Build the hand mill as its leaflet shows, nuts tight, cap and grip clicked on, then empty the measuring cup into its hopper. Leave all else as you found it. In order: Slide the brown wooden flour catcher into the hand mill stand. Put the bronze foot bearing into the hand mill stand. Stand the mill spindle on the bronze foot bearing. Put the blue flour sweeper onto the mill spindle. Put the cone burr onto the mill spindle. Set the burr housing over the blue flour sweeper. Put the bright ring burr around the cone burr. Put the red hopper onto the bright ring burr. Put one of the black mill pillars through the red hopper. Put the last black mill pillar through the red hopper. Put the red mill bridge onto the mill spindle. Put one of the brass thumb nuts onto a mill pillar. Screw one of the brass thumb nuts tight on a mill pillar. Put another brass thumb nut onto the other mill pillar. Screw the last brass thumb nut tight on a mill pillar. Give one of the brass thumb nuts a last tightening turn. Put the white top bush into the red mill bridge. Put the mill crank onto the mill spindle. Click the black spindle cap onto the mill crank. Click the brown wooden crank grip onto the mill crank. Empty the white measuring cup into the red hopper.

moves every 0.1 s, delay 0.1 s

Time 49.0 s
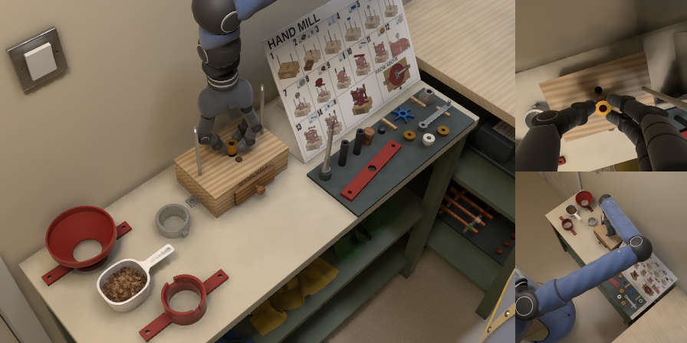C551 R486747470504600501592496538015t500481676i515518678m485519678e573612506

hold
R500498499
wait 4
R501499499
R501500499
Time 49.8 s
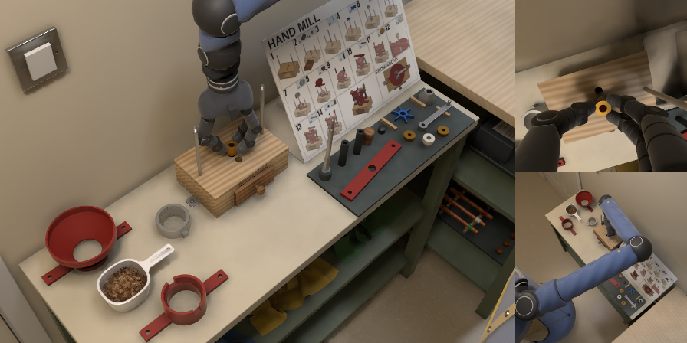C551 R486748470504600501592496538015t500481676i515518678m485519678e572613506

R500500498
R500500498
R500500499
R501500499
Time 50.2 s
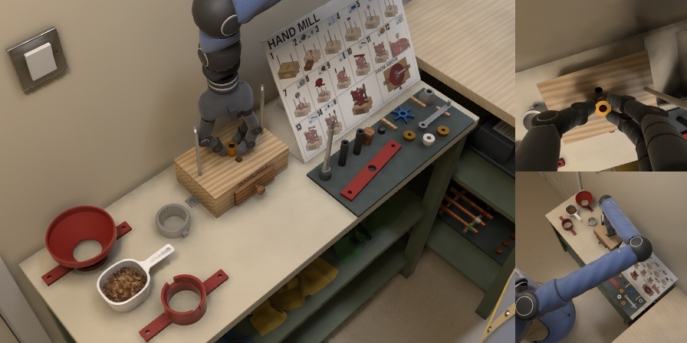C551 R486748470504600501592496538015t500481676i515518678m485519678e572613506

R501500499
R500500499
R500500498
R500501498
